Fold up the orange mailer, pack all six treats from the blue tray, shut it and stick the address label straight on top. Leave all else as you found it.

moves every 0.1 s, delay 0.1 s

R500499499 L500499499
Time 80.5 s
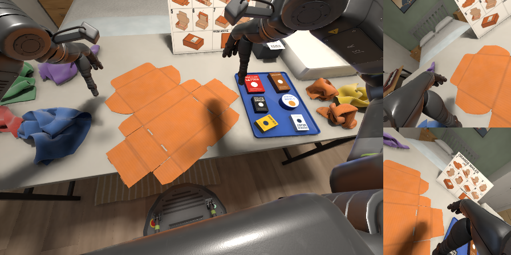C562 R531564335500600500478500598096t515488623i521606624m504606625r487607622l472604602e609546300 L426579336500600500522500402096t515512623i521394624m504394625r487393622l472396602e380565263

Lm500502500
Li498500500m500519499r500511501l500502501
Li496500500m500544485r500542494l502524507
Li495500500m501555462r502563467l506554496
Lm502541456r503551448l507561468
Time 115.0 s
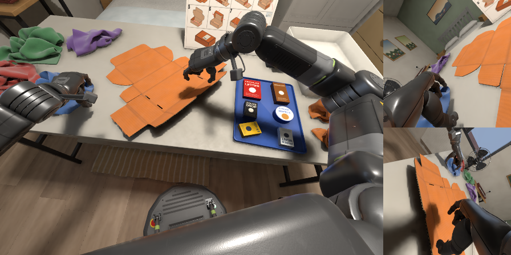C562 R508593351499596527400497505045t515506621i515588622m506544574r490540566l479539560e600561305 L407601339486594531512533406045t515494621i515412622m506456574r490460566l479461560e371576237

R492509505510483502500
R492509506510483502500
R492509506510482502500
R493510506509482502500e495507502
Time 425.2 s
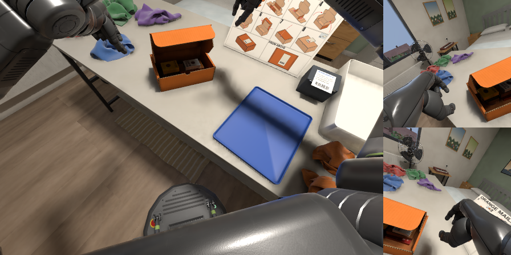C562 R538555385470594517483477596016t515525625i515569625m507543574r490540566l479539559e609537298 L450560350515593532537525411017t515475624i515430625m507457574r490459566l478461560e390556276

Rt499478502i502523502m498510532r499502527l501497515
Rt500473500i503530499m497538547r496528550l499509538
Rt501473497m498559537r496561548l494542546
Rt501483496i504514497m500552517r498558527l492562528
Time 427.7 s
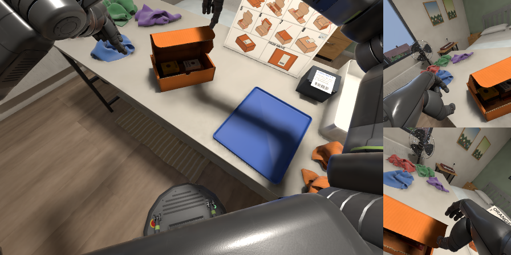C562 R513555383484598513475483595053t515514624i521581625m504583625r487582622l472583609e591530310 L450560351515593532537525411017t515475624i515430625m507457574r490459566l478461560e390556276

R471498497500499494500t500496500i500501500m500499500
R471498497500498495500m500499500
R471499496499498495500
R473500496499498495500e472493507
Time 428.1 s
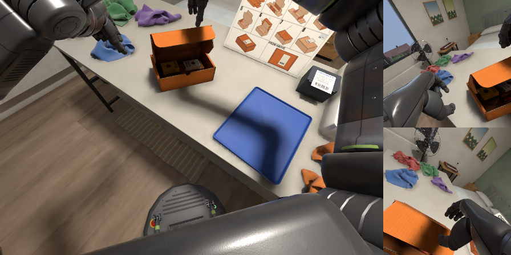C562 R502555383491599511471486595049t515515624i521579625m504580625r487581622l472583609e580527314 L450560351515593532537525411017t515475624i515430625m507457574r490459566l478461560e390556276

R475503496499499496500e475494505
R485512495500499498500e487501504
R495519493e500507502
R502518495
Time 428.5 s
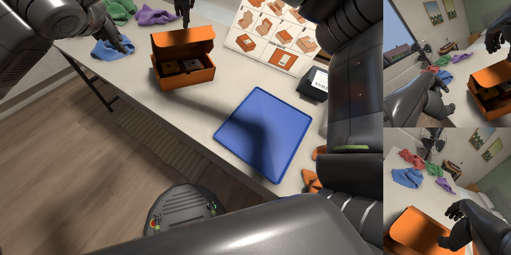C562 R492557381496599510468489594051t515514624i521580625m504580625r487581622l472583609e571525316 L450560350515593532537525411017t515475624i515430625m507457574r490459566l478461560e390556276

R502506498
hold
hold
hold
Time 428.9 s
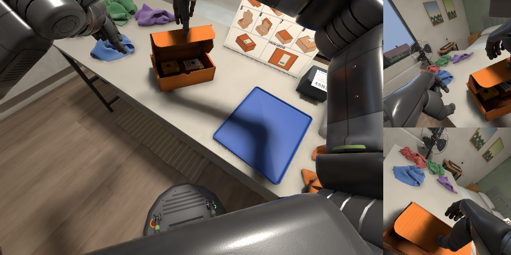C562 R492562380496599510468489594051t515514624i521580625m504580625r487581622l472583609e573527316 L450560350515593532537525411017t515475624i515430625m507457574r490459566l478461560e390556276

R501498499
hold
R502498499
R502498499
hold
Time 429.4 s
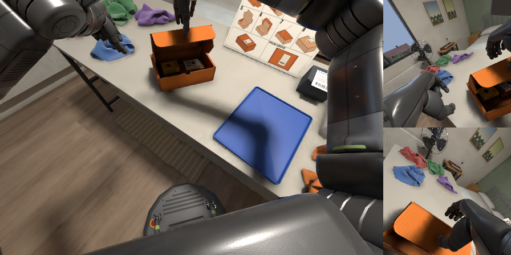C562 R493562380496599510468489594051t515514624i521580625m504580625r487581622l472583609e573527316 L450560350515593532537525411017t515475624i515430625m507457574r490459566l478461560e390556276

hold
hold
R502507494
R504515488
R505520486
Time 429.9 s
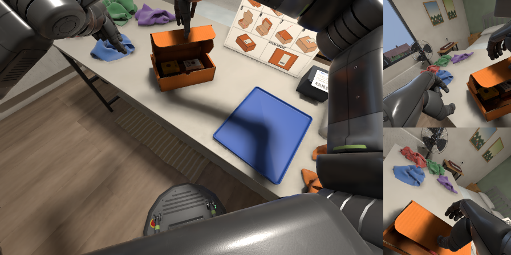C562 R494563379496599510468489594051t515514624i521580625m504580625r487581622l472583609e574528316 L450560350515593532537525411017t515475624i515430625m507457574r490459566l478461560e390556276

R504519487501500500500
R504521489503500500500t499500500
R504523490505500501500t499500500i501500500
R503522492509500503500
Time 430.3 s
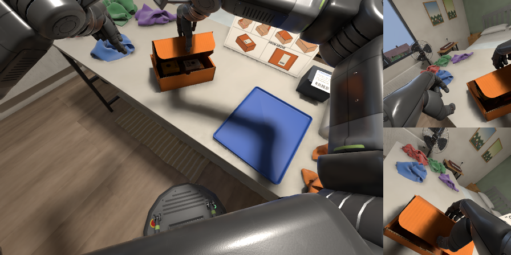C562 R495572374496599513468486594053t515512624i521581625m504581625r487581622l472583609e579532316 L450560350515593532537525411017t515475624i515430625m507457574r490459566l478461560e390556276

R502520493512500505500e514513497
R502519495515500505500t500502500
R502519497516500505500t500503500i500499500
R501522498516500505500
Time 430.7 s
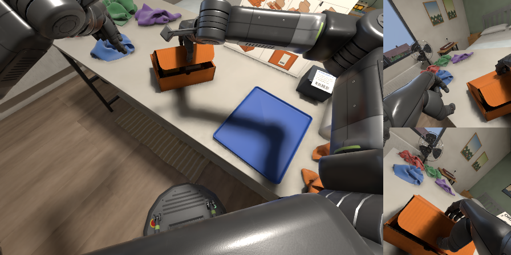C562 R496579373490595531470468590055t515511624i521581625m504581625r487581622l472583609e584537315 L450560351515593532537525411017t515475624i515430625m507457574r490459566l478461560e390556276

R500523500513500505500t500504500
R499522500504500502500
R500517500496500499500i499499500 L500499499
R500510500495500498500t500504500
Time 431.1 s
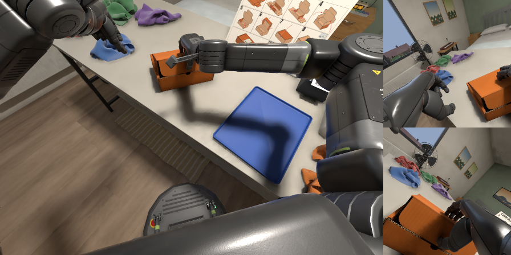C562 R495587373486590542472456585055t515511624i521581625m504581625r488581622l472583609e587546314 L450560351515593532537525411017t515475624i515430625m507457574r490459566l478461560e390556276

Rt500504500m500499500r500498500l500499500
Rt501507500i500497500m500498500r500494500l500495500
Rt501508500i500496500
hold
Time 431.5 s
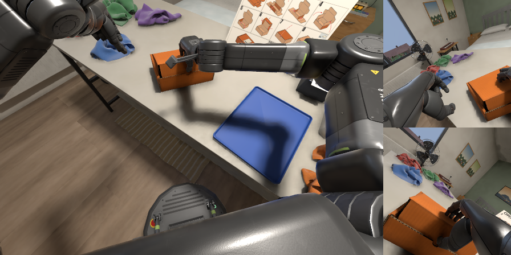C562 R496589373487591539471458586054t515512625i521580625m504582625r487578622l472580609e586546315 L450560351515593532537525411017t515475624i515430625m507457574r490459566l478461560e390556276

R501500499495500498500t500508499m500497500r500499500
R502497497489500496500t500507499e494485502
R502494496484501495500t500504500i500498500m500498500
R502493494482501494500t499500500i500499500m500498500r500499500
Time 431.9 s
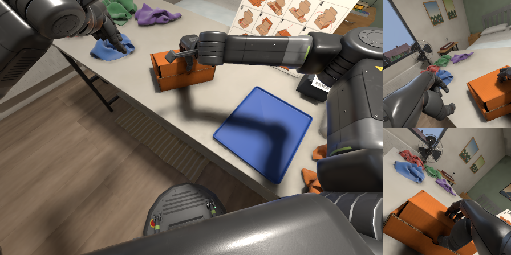C562 R496588372490595531470468590049t515517624i521580625m504582625r487577622l472578609e586543314 L450560350515593532537525411017t515475624i515430625m507457574r490459566l478461560e390556276

R502496494482500494500t500498500m500498500
R501499496482500494500t500496500i500501500r500504500l500505500
R500505498484500494500
R500508498487500496500m500496499e487496504
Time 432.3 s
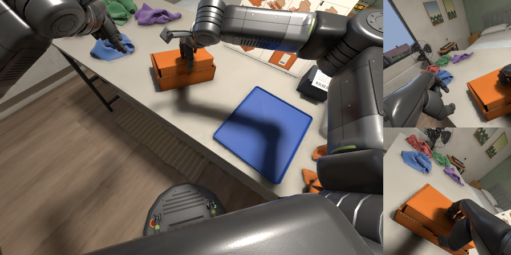C562 R497587369498600506468494595052t515515624i521580625m504583626r487578622l472581609e582537316 L450559350515593532537525411017t515475624i515430625m507457574r490459566l478461560e390556276

R500511498491500497500m501495499
R500512498493500498500
R500510498495500498500r500501500
R500505499497500499500m500501500
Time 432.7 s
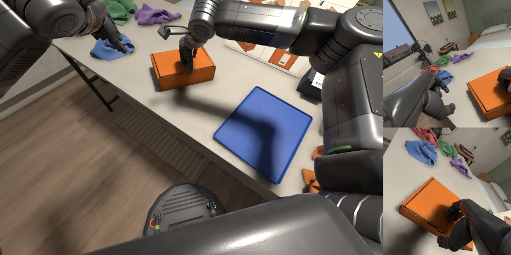C562 R497591369502600494468506595051t515514624i521581625m504579625r487580622l472583609e577537317 L450559350515593532537525411017t515475624i515430625m507457574r490459566l478461560e390556276

Ri501498500
hold
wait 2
R500493499t500506500i500494500m500495501r500494500l500494500
R500486498t500510500i500489500m500490501r500490500
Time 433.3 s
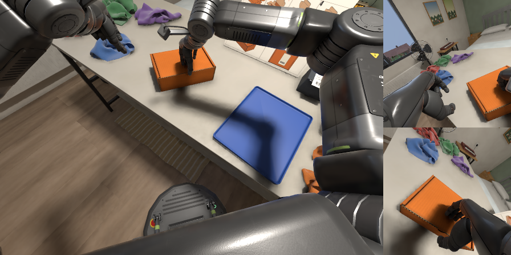C562 R497593368503600492468509594052t515513624i521581625m504580625r487581622l472583609e577537317 L450559350515593532537525411017t515475624i515430625m507457574r490459566l478461560e390556276

R500476499502500501500t501508500i500497500m500499500r500494500
R501470498504500501500t501518496i499492498m500496498r500495500l501495500
R501463498506500502500t500501500i500497500m500497500
R501462498506500502500t500503500i500496500m500497500e505483495
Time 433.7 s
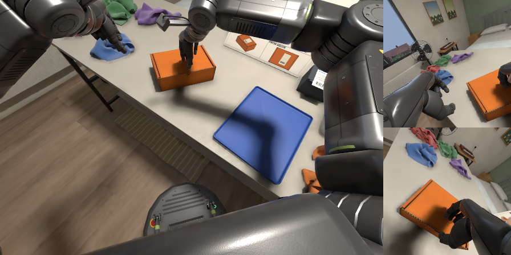C562 R497585368502600494468506595034t515525624i521573625m504574625r487573622l472576609e578534316 L450559350515593532537525411017t515475624i515430625m507457574r490459566l478461560e390556276

R501475499504500502500t501511497i500492499m500495499
R500490499t500500501i500499500m500499500
R500499499500500500500t499494501i500502500
Rt499490502i500505501
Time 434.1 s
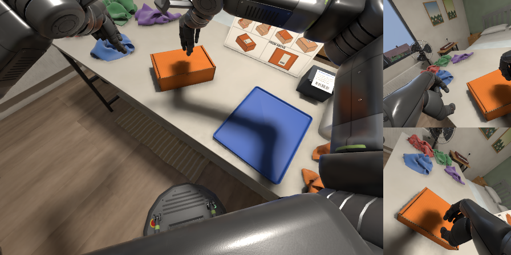C562 R497575368500600500468500595018t516534622i521565624m505569624r487571622l473573609e579530315 L450559350515593532537525411017t515475624i515430625m507457574r490459566l478461560e390556276

hold
hold
hold
R499499499
R499500499
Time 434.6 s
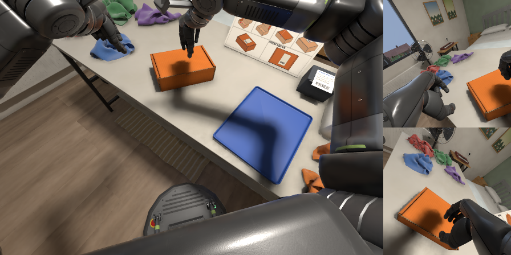C562 R497575368500600500468500595031t515524624i521570625m505570625r487571622l473573609e579530315 L450560350515593532537525411017t515475624i515430625m507457574r490459566l478461560e390556276

hold
hold
hold
R522498493503505499500
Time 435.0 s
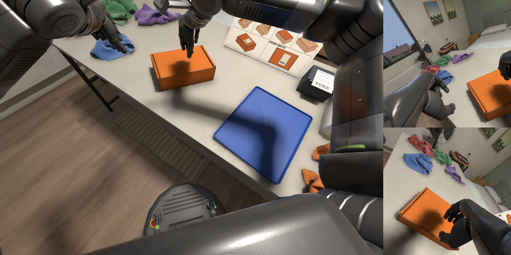C562 R497575368500600500468500595031t515524624i521570625m505570625r487571622l473573609e579530315 L450560350515593532537525411017t515475624i515430625m507457574r490459566l478461560e390556276

R544497488506509499500
R557496485508512499500
R557497485507512499500e542500477
R555498486507512499500
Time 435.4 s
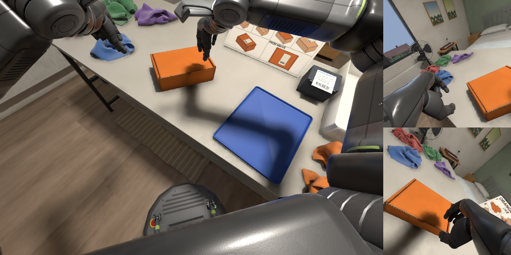C562 R514574364501600508480492598031t515524624i521570625m505570625r487571622l473573609e591531310 L450559350515593532537525411017t515475624i515430625m507457574r490459566l478461560e390556276

R554498486507512499500
R554498485507512498500
R554497485507512498500
R554497486507512498500
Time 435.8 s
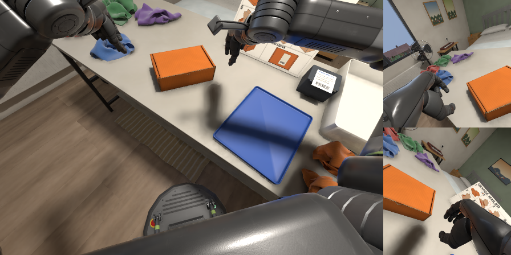C562 R537574359505598518497482598031t515524624i521570625m505570625r487571622l473573609e608533299 L450559350515593532537525411017t515475624i515430625m507457574r490459566l478461560e390556276

R554497486507512499500e531510465
R554497486507512499500e530511462
R554497485507511498500e527513460
R554498485506512498500
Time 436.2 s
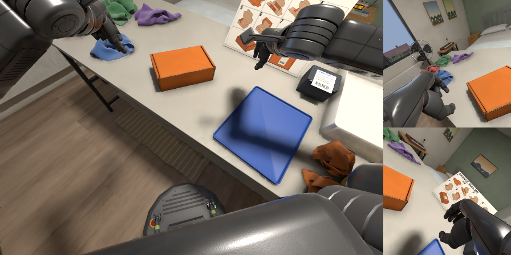C562 R559573354510596527513472595031t515524624i521570625m505570625r487571622l473573609e621537284 L450559350515593532537525411017t515475624i515430625m507457574r490459566l478461560e390556276

R554498485507512499500
R553498486507512499500
R554497486507512498500
R553497486507512498500
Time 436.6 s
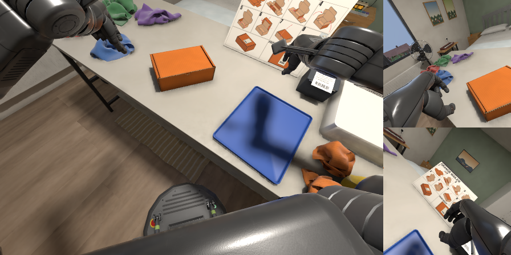C562 R582572349517593534528462588031t515524624i521570625m505570625r487571622l473573609e630545266 L449560351515593532537525411017t515475624i515430625m507457574r490459566l478461560e390556276

R553497486507512498500
R553498486507512499500
R553498486507512499500e504516459
R554498486507512499500e500517460 Le500502501
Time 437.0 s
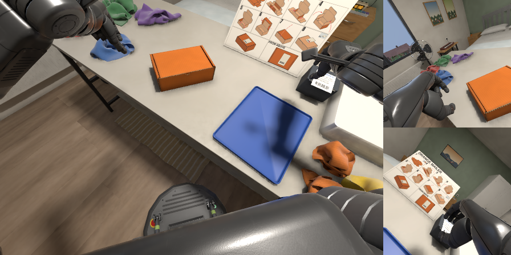C562 R604572343525589539542454578031t515524624i521570625m505570625r487571622l473573609e634551248 L449560351515593532537525411017t515475624i515430625m507457574r490459566l478461560e389556276

R550497487507511498500e497515465
R532497491505507499500
R512498496502503499500
R500499499
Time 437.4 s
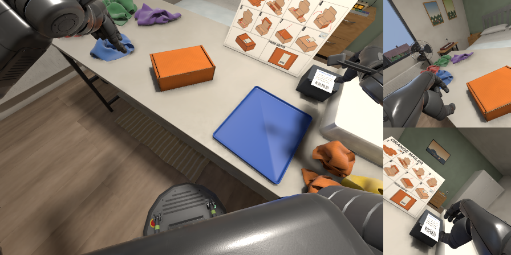C562 R622571339531585543550447568031t515524624i521570625m505570625r487571622l473573609e634557234 L449559351515593532537525411017t515475624i515430625m507457574r490459566l478461560e389556277

hold
hold
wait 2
R498498500
hold
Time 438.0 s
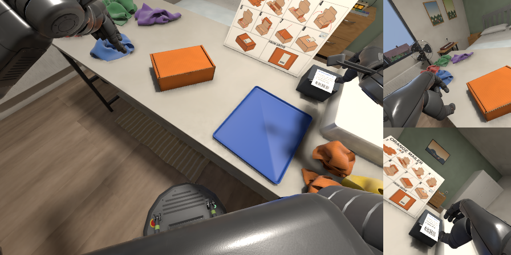C562 R622571339531585543550447568031t515524624i521570625m505570625r487571622l473573609e634557234 L449559351515593532537525411017t515475624i515430625m507457574r490459566l478461560e389556276

hold
hold
R500514499506500496500
R501530500511500492500
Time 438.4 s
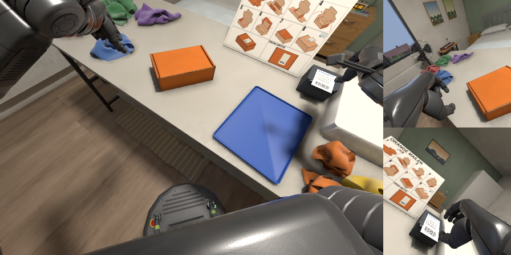C562 R621571340531585543550447568031t515524624i521570625m505570625r487571622l473573609e634556234 L449559351515593532537525411017t515475624i515430625m507457574r490459566l478461560e390556276

R500539500514500490500
R500537502514500490500e500502503 Le501500500
R502533505511499492500e502498511
R506527509508499494500e503491519
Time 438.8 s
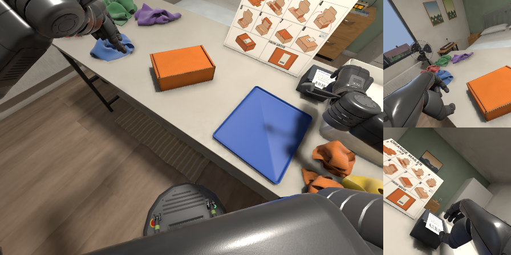C562 R622583341540574554544433559031t515524624i521570625m505570625r487571622l473573609e634557233 L449559351515593532537525411017t515475624i515430625m507457574r490459566l478461560e390556276

R508520512504500497500e501488523
R509511514503500498500e501489521
R510505513e499493515
R509501512
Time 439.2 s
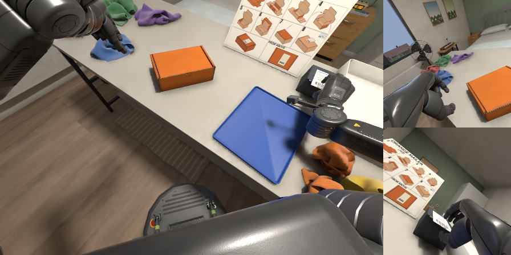C562 R626594346545565562538424552031t515524624i521570625m505570625r487571622l473573609e634553241 L449560351515593532537525411017t515475624i515430625m507457574r490459566l478461560e390556276

R505499508
hold
R500498499
hold
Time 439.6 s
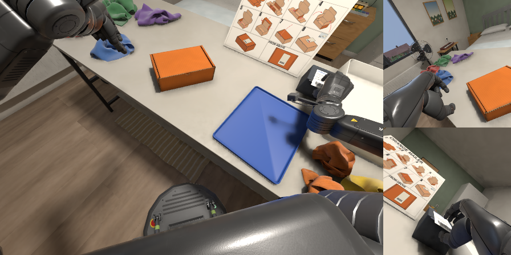C562 R628595350545564562538423552031t515524624i521570625m505570625r487571622l473573609e634552244 L449560351515593532537525411017t515475624i515430625m507457574r490459566l478461560e390556276

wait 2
Rt500505500i500495500m499495500r500494500l500495500
hold
Ri500495500m500495500r500494500l500495500
Rt500504500i500495500m500495500r500494500l500495500
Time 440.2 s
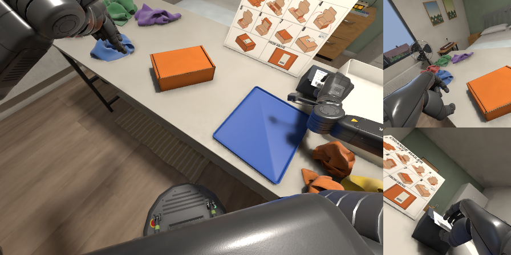C562 R628595349545564562538423552023t515528624i521566625m504566625r487565622l473569609e634552244 L449560351515593532537525411017t515475624i515430625m507457574r490459566l478461560e390556276

Ri500495500m500495500r500494500l500495500
Rt500503500i500495500m500495500r500494500l500495500
Rt500504500i500495500m500495500r500494499l500495500
Rt500504500i500495500m500495500r500494499l500495500
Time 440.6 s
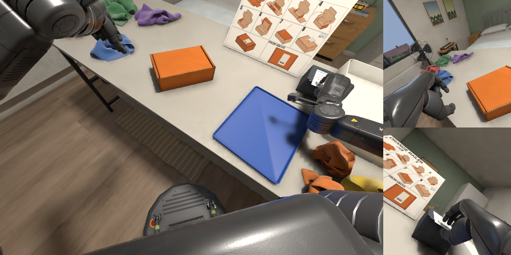C562 R628595349545564562538423552015t515531624i521561625m504560625r487559622l473563609e634552244 L449560351515593532537525411017t515475624i515430625m507457574r490459566l478461560e390556276

Rt500504500i500495500m500495500r500494500l500495500
Rt500504500i500495500m500495500l500495500
Rt500504500i500494500m500495500r500497500l500495500
Rt500504500m500496500l500496500
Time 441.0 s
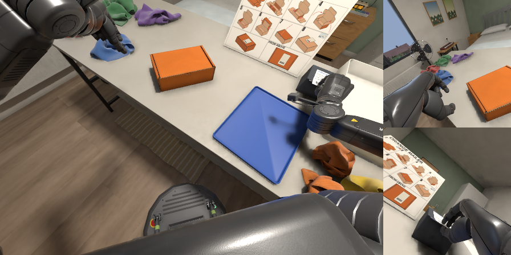C562 R628595349545564562538423552003t515536624i521554626m504554626r487552622l472556609e634552244 L449560351515593532537525411017t515475624i515430625m507457574r490459566l478461560e390556276

Rt500506500i500498500m500500499
Rt500507498i500496498m500497498r500496500l500495500
Rt501515494i499491496m501495497
Rt502522490i499486494m501493497r501497499
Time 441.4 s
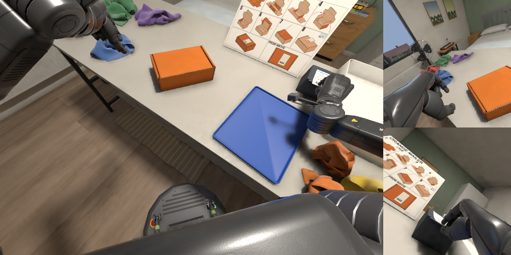C562 R628594349545564562538423552001t515537625i521552626m504553625r487550622l472551609e634552244 L449560351515593532537525411017t515475624i515430625m507457574r490459566l478461560e390556277

Rt503524490r501496498
R499499499
R497493497m500493497
R496486495t502521491
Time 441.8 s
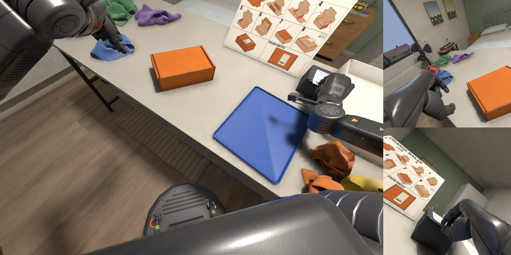C562 R629594350546564562537423552000t515539624i522551625m504552625r487550622l472549609e634552244 L449560351515593532537525411017t515475624i515430625m507457574r490459566l478461560e390556277

R493478491r501495498
R492473489t502519492i497487494m501496498
R494467491t502515494i497488495
R496461494t502511496i498489495m500497498r500501500
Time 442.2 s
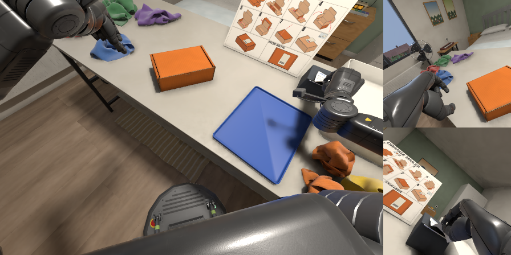C562 R626585347545564562538423552000t515542623i521552626m504551625r488545620l472549609e634552239 L449560351515593532537525411017t515475624i515430625m507457574r490459566l478461560e390556276

R497457496r500501500
R497457496m500497499e499504491
R497471497i500490496
hold
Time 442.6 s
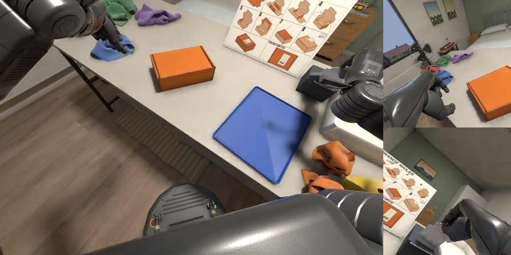C562 R625569345545564562538423552000t514541623i520551625m504551625r488547620l472549609e634553234 L449560351515593532537525411017t515475624i515430625m507457574r490459566l478461560e390557277

R499498499t503513495i499489496m500496498
Rt503512496i499490496
hold
R488494502500498500500m500497499 Lt500495500i500504500
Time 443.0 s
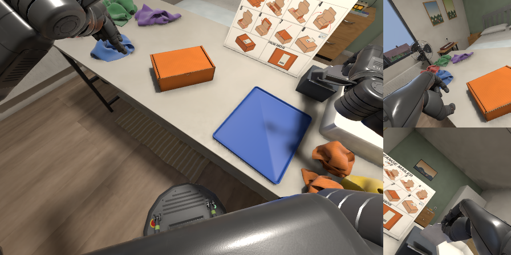C562 R625568345545564562538423552000t515541624i521551626m504551625r488547620l472549609e634554233 L449560351515593532537525411017t515475624i515430625m507457574r490459566l478461560e390557276

R469487508500494500500
R453484514501490500500 Lt500495500i500504500
R447488516501489500500 Lt500496500i500504500
R446492516501489500500 Lt500496500i500504500
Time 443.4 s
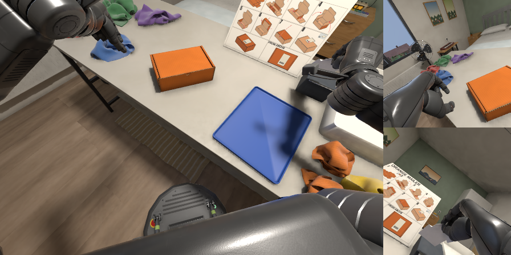C562 R612564349539564566533423555000t515541624i522551625m503551625r488547621l472549609e634552240 L449560351515593532537525411010t515470624i515434625m507457574r490459566l478461560e390557277

R446495515500489500500 Lt499496500i500504500
R447495515500488500500 Lt500496500i501505500
R446495515501488500500 Lt500496500i501505500
R446495515501488500500 L502500502501503501500t500496500i500505500
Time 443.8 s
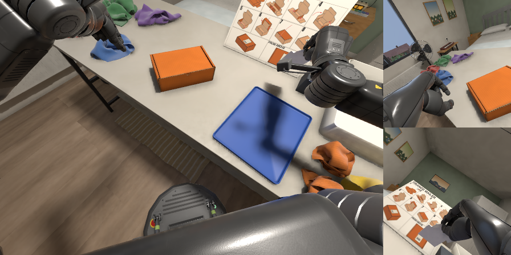C562 R589562356528564572523423559000t515541624i522551625m503551625r488547621l472549609e633549256 L449560351515593532537525411002t515465624i516440625m507457574r490459566l478461560e390556276

R446496515501488500500 L508502509502509502500t500496500i500505500
R446496516500488500500 L512504515503514503500t500496500i500505500
R446496516500489500500e480488543 L514505517503515503500t500496500i501505500
R446497516501489500500 L514505516504515503500t500497500
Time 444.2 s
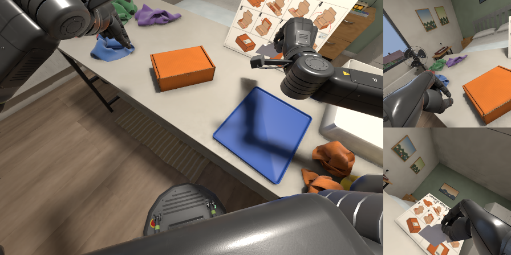C562 R570561363517563576515423562000t515541624i522551625m503551625r488547621l472549609e628546273 L452561354516593533527528408000t515461624i516445626m507457574r490459566l478461560e390557277

R446498515501488500500m501497498r500499499 L514505516504515503500t500494498i501507498m500500499l501500499
R446501515501488500500 L513504516504516504500t501485494i502515494m500500497r500500497l501499498e503501502
R448501515501489500500t503513495i498489496 L513504516504516504500t502484494i503516494l501499497
R446500516501488500500t503512496i498490496 L513503516504515503500t501494498i501506498m500500497r500500497
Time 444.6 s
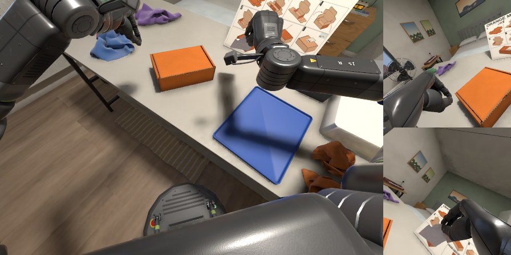C562 R544561370503562578503422562000t515541624i522551625m504551625r488546620l472549609e618542289 L459563362519593533501533406000t515458624i517448625m507457572r490459564l479461558e393559278

R447501515500488500500t503513495i498489495e470496530 L514505516503515503500t500497499i500504499m500500497r500500497l500500498
R446501515500488500500t504515494i498488495m500496498e467494529 L514504516504515503500i498503499m500500497r500500497l500500498
R447500516501489500500t504517493i499487494 L513504516504515503500m500500497r500499498l500500498
R449501515501489500500t504518492i499486494m500495498 L513504516504515503500l500499499
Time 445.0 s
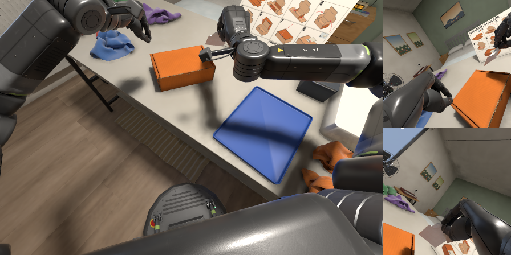C562 R522562377490563577493422562000t515541624i521551626m504551625r488546620l472549609e606540301 L465565369521592533479537409000t515459624i517448626m507456569r490459561l479460555e396559280

R456503512501490500500i498485494 L513504516504515503500
R463503510501492500500t504518493m501494498r501499500e477501515 L514504516504515503500
R468503509501493500500e478500513 L514504516504515504500m500500501
R471504508500493500500t509518493m501494497e480501511 L514504516504515504500
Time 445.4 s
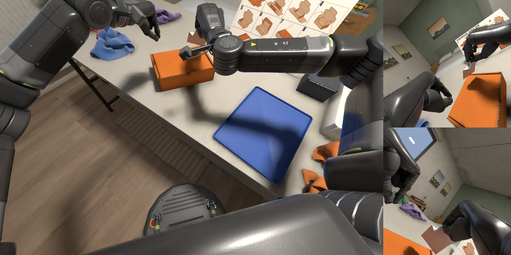C562 R504563383481562576485421560000t511541623i517550625m504550625r488546620l472549609e594540310 L471568377524592532459540418000t515459624i517448626m507456567r490459560l478459555e401559284

R472505508500494500500t510517493i503488495m500495497r500499499e481504510 L514504516504516503500t501497498
R478503506501495500500t510515495i503489496m500496498e483504508 L511503513503512502500
R488501502t508513495i502491496m500497498r499500500 L506501506502506501500
Rt506512496i499490496r499503501
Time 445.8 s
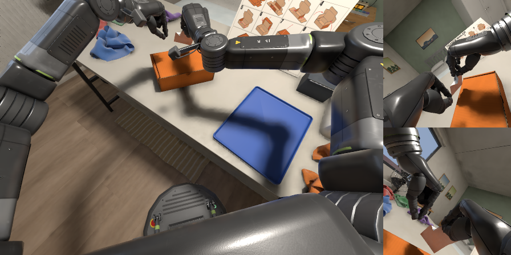C562 R494566386475562575480421558000t515542623i522550626m504550625r489545619l472549609e587541314 L477570383526591531443541429000t515460624i517448626m507456568r490459560l478459555e409559288

Rr500502501 Lt500496499
hold
hold
hold
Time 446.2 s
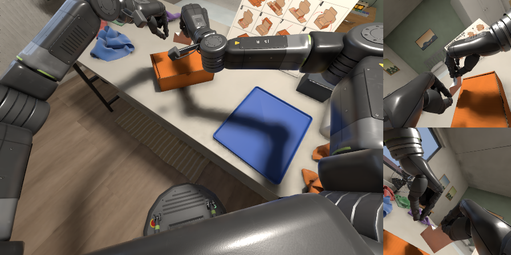C562 R494566386475561575480421558000t515542623i522550626m504550625r488547620l472549609e586541314 L477570383526591532442541429000t515460624i517449626m507456568r490459560l478459555e409559288

R501499499 L499499499i501502499
R501499499 L499499499
hold
Lr500500501
Lm500500501l501501501
Lt500496499r500501502
